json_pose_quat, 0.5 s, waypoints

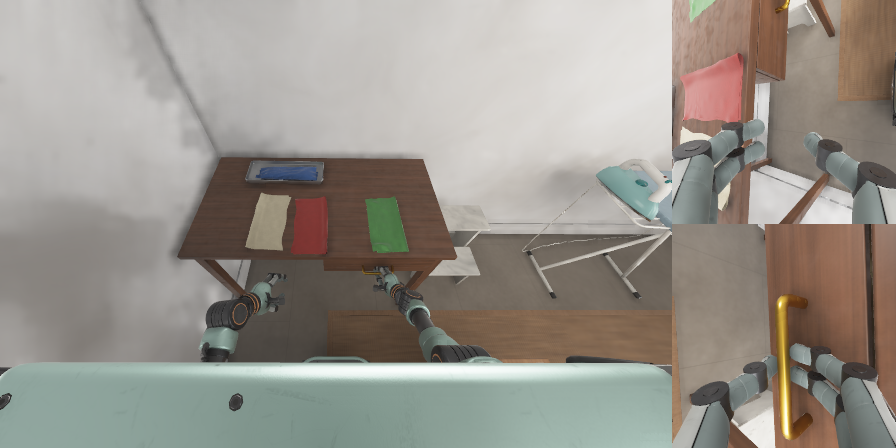R 502 -171 712, 71 28 -65, 67 1 74, 8, tips 0 -13 146, 12 13 146, -12 11 147. L 378 197 883, 55 -31 -78, -82 0 -57, 36, tips 0 27 145, 12 -26 147, -12 -26 147. Base. Head 0 55. Camera 124 25 1622, 57 -1 -82, 0 -100 2
{"right": {"position": [0.502, -0.171, 0.712], "rotation": [0.195, 0.597, 0.683, 0.373], "gripper": 0.008, "thumb": [0.000, -0.013, 0.146], "index": [0.012, 0.013, 0.146], "middle": [-0.012, 0.011, 0.147]}, "left": {"position": [0.378, 0.197, 0.883], "rotation": [0.105, -0.633, 0.698, -0.316], "gripper": 0.036, "thumb": [0.000, 0.027, 0.145], "index": [0.012, -0.026, 0.147], "middle": [-0.012, -0.026, 0.147]}, "base": [0.000, 0.000, 0.000], "head": [0.001, 0.959]}

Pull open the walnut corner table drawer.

{"right": {"rotation": [0.200, 0.598, 0.679, 0.376], "gripper": 0.000, "thumb": [0.000, 0.019, 0.127], "index": [0.012, -0.010, 0.135], "middle": [-0.012, -0.012, 0.135]}, "left": {"rotation": [0.101, -0.634, 0.700, -0.314], "gripper": 0.037, "thumb": [0.000, 0.028, 0.146]}, "head": [0.002, 0.959]}
